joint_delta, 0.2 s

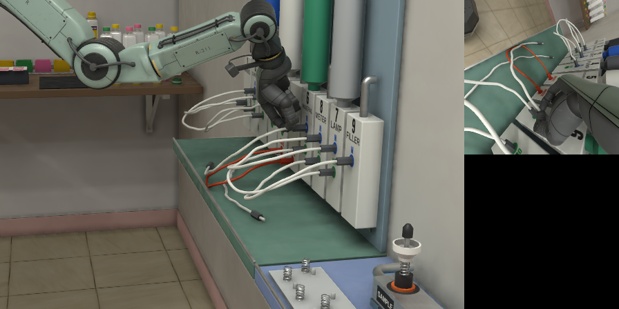R joints 24 41 72 26 -96 -116, 747 -213 161, 45 -34 -83, 8 94 -34, 0, tips 23 44 129, 26 63 130, 8 54 76, -13 52 68. Torso joints 690. Camera 160 -1747 552, 27 93 -26, 96 -28 2

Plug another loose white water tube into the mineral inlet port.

R495523454498525492501t500509496i501492496m500500500r500500500
